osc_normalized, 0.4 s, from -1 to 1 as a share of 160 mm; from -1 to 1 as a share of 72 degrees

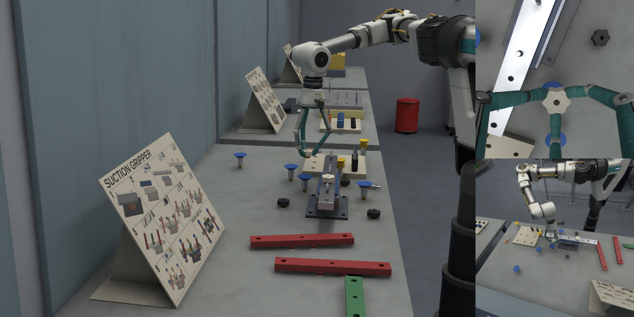R 272 -475 140, 4 0 -100, 85 -52 4, 26, tips 0 -17 197, 17 11 199, -17 11 199. Base. Camera 907 1117 603, -24 -93 -27, -97 25 0

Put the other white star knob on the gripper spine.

[-0.169, 0.189, 0.007, -0.016, -0.004, 0.283, 0.30, 0.000, 0.000, 0.000, 0.000, 0.000, 0.000, 0.000, 0.000, 0.000, 0.000, 0.000, 0.000]
